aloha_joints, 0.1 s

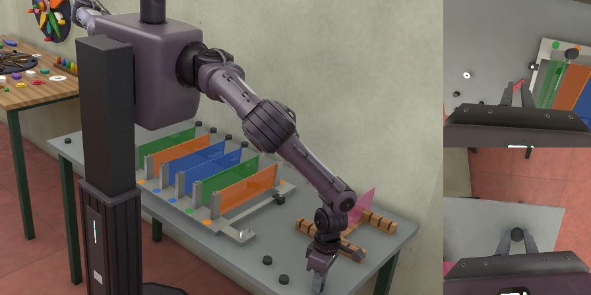R joints 96 116 -139 92 -46 -4 -34, 142 -585 15, 0 0 -100, -98 -18 0, 26. L joints 108 77 -123 115 -75 -3 -48, 384 357 181, 0 0 -100, 9 -100 0, 16. Torso joints 785. Base. Camera -792 -1054 891, 66 61 -44, 69 -72 6
[1.890, 1.337, -2.144, 2.011, -1.301, -0.047, -0.833, 0.15, 1.672, 2.018, -2.434, 1.610, -0.802, -0.074, -0.597, 0.24, 0.785, 0.000, 0.000, 0.000]

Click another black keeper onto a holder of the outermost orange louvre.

[1.890, 1.338, -2.144, 2.012, -1.301, -0.047, -0.834, 0.15, 1.652, 2.044, -2.383, 1.646, -0.830, -0.086, -0.578, 0.00, 0.785, 0.000, 0.000, 0.000]
